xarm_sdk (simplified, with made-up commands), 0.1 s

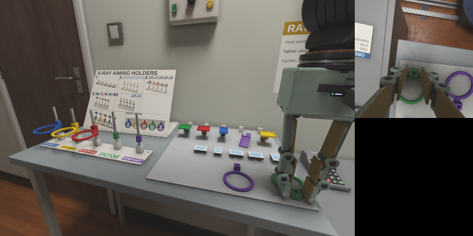R 481 -552 38, -1 1 -100, -1 100 1, 32. Camera 135 -400 284, 90 30 -31, 31 -95 -1
arm.set_servo_cartesian([481.5, -552.5, 37.6, 179.6, -0.4, -179.2])
arm.set_gripper_position(155)

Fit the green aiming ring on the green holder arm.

arm.set_servo_cartesian([481.4, -552.6, 35.9, 179.8, -0.3, -179.2])
